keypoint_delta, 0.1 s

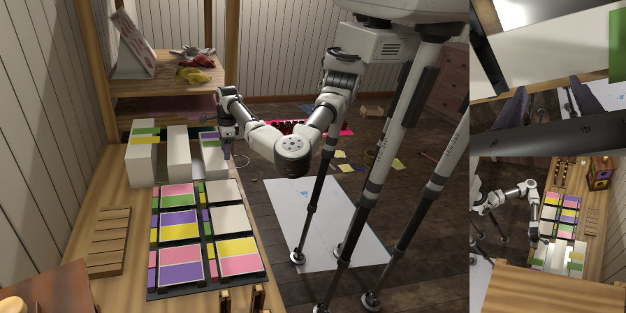R -13 576 902, 0 100 -1, -20 1 98, 62. Base. Camera 659, 2 55 83, 100 -4 0

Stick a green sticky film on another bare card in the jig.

R498503557499500501499500501 B500500500
